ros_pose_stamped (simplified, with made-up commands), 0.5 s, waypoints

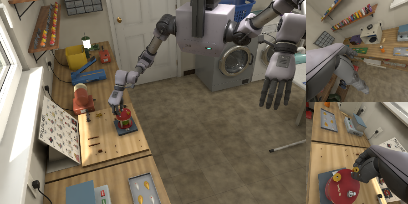R 417 -381 176, 0 0 -100, 100 6 0, 15, tips 15 31 125, 22 61 125, 5 61 126, -12 42 56, -28 39 51. L 592 425 635, 0 0 -100, -100 0 0, 96, tips 15 12 123, 26 -105 124, 5 -106 125, -16 -106 122, -40 -102 103. Base. Camera 1357 447 1127, -69 -42 -59, -48 88 -7
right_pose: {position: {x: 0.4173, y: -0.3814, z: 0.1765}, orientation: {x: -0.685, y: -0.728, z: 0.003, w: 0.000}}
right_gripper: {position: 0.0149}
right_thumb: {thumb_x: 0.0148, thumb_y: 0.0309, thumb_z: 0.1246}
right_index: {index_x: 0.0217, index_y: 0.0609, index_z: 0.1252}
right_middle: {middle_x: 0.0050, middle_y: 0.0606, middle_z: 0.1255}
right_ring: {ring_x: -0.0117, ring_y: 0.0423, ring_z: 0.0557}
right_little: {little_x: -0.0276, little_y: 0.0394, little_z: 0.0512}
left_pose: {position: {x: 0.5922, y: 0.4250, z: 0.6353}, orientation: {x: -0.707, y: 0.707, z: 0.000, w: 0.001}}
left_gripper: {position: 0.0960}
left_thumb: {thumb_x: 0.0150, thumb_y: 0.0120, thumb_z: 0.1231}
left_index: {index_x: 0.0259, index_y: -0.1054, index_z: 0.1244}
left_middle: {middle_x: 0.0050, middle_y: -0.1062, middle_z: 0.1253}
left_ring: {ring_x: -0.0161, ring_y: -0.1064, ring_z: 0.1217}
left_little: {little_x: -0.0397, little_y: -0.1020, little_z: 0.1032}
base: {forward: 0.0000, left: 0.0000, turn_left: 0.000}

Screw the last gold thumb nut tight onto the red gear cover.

right_pose: {position: {x: 0.4172, y: -0.3820, z: 0.1705}, orientation: {x: -0.686, y: -0.727, z: 0.003, w: 0.000}}
right_gripper: {position: 0.0006}
right_thumb: {thumb_x: 0.0155, thumb_y: 0.0406, thumb_z: 0.1221}
right_index: {index_x: 0.0216, index_y: 0.0580, index_z: 0.1244}
right_middle: {middle_x: 0.0050, middle_y: 0.0559, middle_z: 0.1238}
right_ring: {ring_x: -0.0116, ring_y: 0.0423, ring_z: 0.0556}
right_little: {little_x: -0.0273, little_y: 0.0394, little_z: 0.0511}
left_pose: {position: {x: 0.5920, y: 0.4249, z: 0.6350}, orientation: {x: -0.707, y: 0.707, z: 0.000, w: 0.000}}
base: {forward: 0.0003, left: 0.0003, turn_left: 0.000}
